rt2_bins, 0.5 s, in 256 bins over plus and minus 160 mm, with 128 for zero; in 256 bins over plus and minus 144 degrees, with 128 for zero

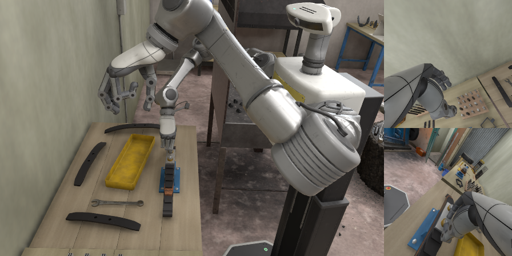R 461 -258 149, 0 0 -100, 16 99 0, 3, tips 18 38 122, 18 67 124, 7 47 79, -11 44 71. L 620 233 624, 0 0 -100, -100 0 0, 49, tips 13 -18 134, 25 -83 135, 6 -83 135, -11 -44 71. Base. Camera 623 850 939, -19 -83 -52, -98 19 5

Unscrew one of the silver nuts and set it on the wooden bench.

0 128 130 128 128 128 183 255 129 132 126 129 125 126 128 128 125 128 128 125 128 128 128 128 128 128 134 128 128 128 128 128 128 128 128 128 128 128 128 128 128 128
